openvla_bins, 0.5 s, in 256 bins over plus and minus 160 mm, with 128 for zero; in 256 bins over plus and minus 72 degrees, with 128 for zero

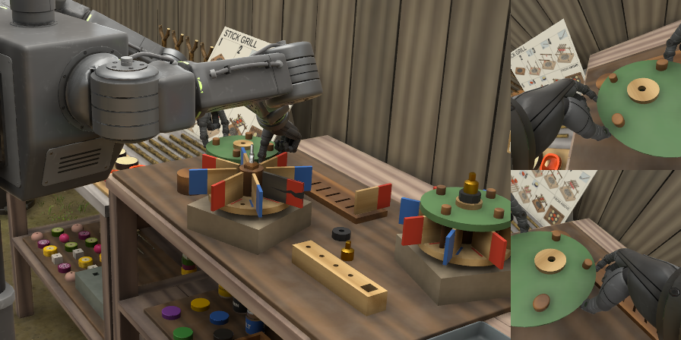R 35 -30 1809, -23 83 51, 67 -24 70, 36, tips 10 6 104, 16 72 105, 5 37 62, -8 34 55, -18 33 50. L -90 -70 1898, 17 96 22, -54 28 -79, 33, tips 11 -8 105, 18 -71 106, 6 -37 62, -8 -33 55, -18 -33 50. Base. Camera 705, 3 -93 -36

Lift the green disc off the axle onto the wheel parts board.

134 128 124 128 128 128 119 125 125 128 127 132 128 128 128 128 128 128 128 128 128 128 121 125 132 128 128 128 107 124 132 128 127 124 128 128 128 128 128 128 128 128 128 128 128 128 128
